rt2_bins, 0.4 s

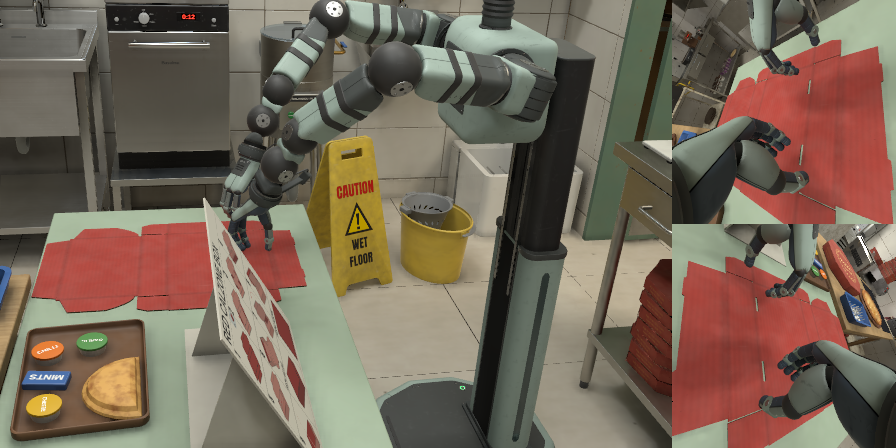R 573 -17 934, -15 -13 -98, 76 62 -20, 42, tips 13 13 104, 17 66 105, 4 68 105, -10 67 102. L 570 147 935, -16 13 -98, -76 62 21, 41, tips 13 -13 104, 17 -65 105, 4 -68 105, -10 -67 102. Base. Camera 721 1543 1674, -20 -88 -44, -98 20 5

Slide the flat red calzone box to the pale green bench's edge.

0 129 130 126 128 129 130 131 128 124 128 128 130 128 128 127 128 128 128 128 128 127 126 127 128 125 127 127 133 129 128 125 128 128 129 128 128 128 128 128 128 128
